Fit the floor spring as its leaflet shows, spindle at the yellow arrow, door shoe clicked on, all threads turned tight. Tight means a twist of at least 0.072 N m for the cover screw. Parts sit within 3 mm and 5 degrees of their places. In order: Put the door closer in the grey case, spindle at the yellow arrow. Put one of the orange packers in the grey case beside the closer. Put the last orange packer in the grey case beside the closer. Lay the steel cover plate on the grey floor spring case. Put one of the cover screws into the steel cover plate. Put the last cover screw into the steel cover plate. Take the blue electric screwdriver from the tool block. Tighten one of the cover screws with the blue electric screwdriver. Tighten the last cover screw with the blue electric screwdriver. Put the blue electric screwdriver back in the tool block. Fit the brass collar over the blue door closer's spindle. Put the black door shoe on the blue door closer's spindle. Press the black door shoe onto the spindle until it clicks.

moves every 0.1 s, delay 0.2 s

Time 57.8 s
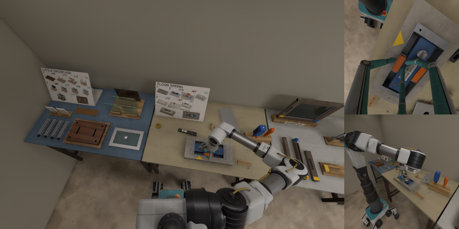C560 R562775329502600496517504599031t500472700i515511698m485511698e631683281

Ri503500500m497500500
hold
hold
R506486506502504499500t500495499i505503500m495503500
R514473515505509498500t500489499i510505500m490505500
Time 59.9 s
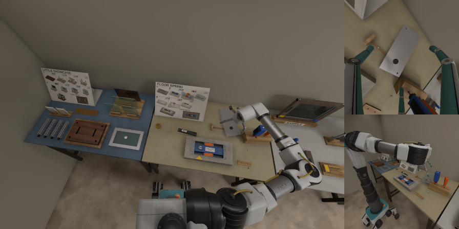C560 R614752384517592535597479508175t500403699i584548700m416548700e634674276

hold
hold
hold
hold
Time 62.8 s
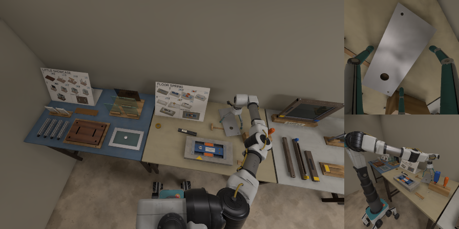C560 R623783399514599498599486509175t500403699i583548700m416548700e605687313

Rt500503500i498499500m503499500
Rt500505500i496498500m504498500
Rt500505500i496498500m504498500
Rt500505500i496498500m504498500
Rt500505500i497498500m504498500
Rt500505500i497498500m504498500
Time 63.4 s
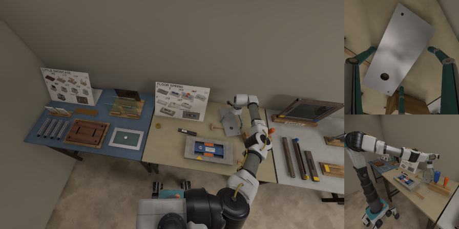C560 R623783399514599498599486509167t500410700i578545700m422545700e605687314

R499498498t500499500i497498500m503498500
Rt500499500i497498499m503498499
Ri497498499m503498499
Ri496498500m504498500
Ri495497500m505497500
Ri495497500m505497500
Ri496498500m505497500
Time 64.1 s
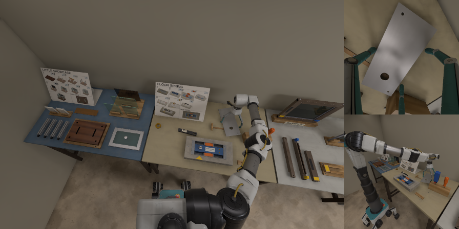C560 R623783399514599498599486509156t500411699i572541699m429541699e605687313

Ri495497500m505497500
Ri495497500m505497500
Ri495497500m505497500
Ri495497500m505497500
Ri495497500m501499500
Ri495497500
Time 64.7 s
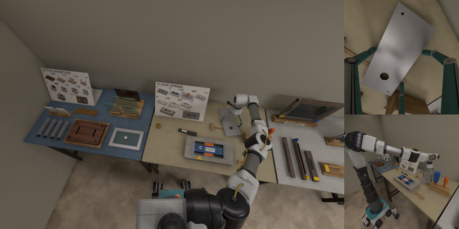C560 R623783399514599498599486508142t500410699i562536699m439536699e605687313

Ri495496501
Ri495496501
Ri495496501
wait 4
Ri501499500
Rt500514503i487491500m515491501
Rt500526505i473483499m530483500
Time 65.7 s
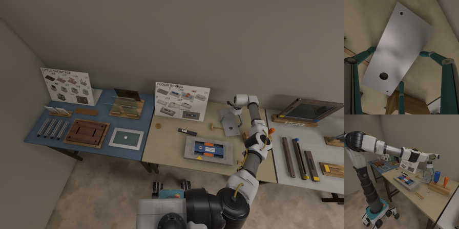C560 R623783399514599499599486508138t500409699i556534700m440535699e605687313

Rt500535505i462476496m538477497
Rt500532505i473479497m527480497
Rt500533501i477479494m522480495
Rt500535501i481478494m519479495
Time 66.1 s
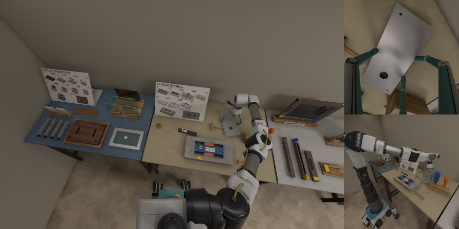C560 R624782400513599499599487508103t500417700i534530699m465530700e605687314

hold
hold
hold
hold
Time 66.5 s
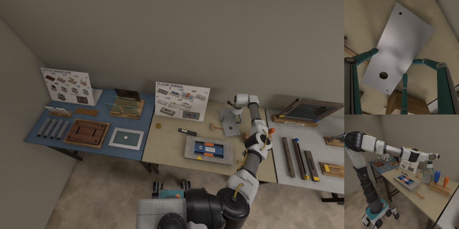C560 R624782400513599498599487508094t500417699i525529698m474529698e605687314

R499498498
R499494498
R498488496500502500500
R494480492501504500500
R486473483502510501500
R477470472502515502500
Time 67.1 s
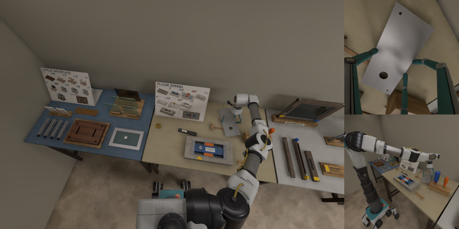C560 R623782399514599498599487508094t500417699i525529698m474529698e605687313

R470470463503521503500
R466472458503525504500
R466475457503528504500
R467479459503529504500
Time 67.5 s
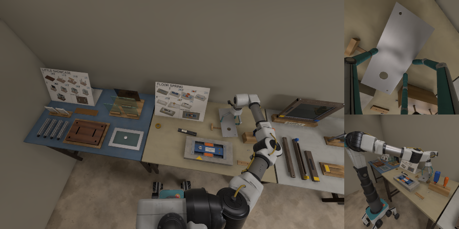C560 R616773390512599499599488489094t500417699i525529698m474529698e617684301

R469482461503529504500
R470484463502529504500
R471485464502529504500
R472486465501529504500
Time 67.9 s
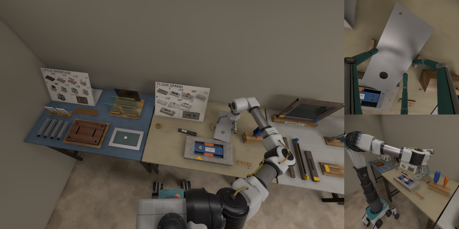C560 R606768379509600500592492461094t500417699i525529698m474529698e623683293

R472486466502529503500
R473487466501529503500
R473488465501530503500
R472488465501530503500
